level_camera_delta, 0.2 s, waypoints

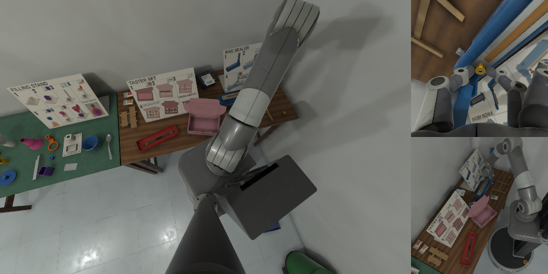R 343 811 692, 13 98 16, -79 1 61, 24, tips 0 -23 175, 30 120 161, 0 24 178, -30 123 159. Camera 914, 0 93 36, 100 0 0

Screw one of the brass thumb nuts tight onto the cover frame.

R499501500501514500482t500509497i500497502m500486495r500493506
